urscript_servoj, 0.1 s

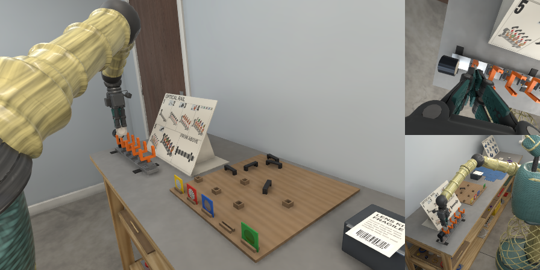R joints 117 -15 52 62 -42 -68 82, 784 324 1012, 1 1 -100, -41 -91 -1, 2. Torso joints 639. Base. Camera -7 -617 1284, 81 50 -30, 50 -86 -8
servoj([2.0409, -0.2678, 0.9084, 1.0740, -0.7377, -1.1918, 1.4355])
rq_move(250)
set_torso([0.639])
set_base([0.000, 0.000, 0.0000])

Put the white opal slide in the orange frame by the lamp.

servoj([2.0331, -0.2706, 0.9006, 1.0772, -0.7387, -1.1799, 1.4372])
rq_move(255)
set_base([0.000, 0.000, -0.0004])
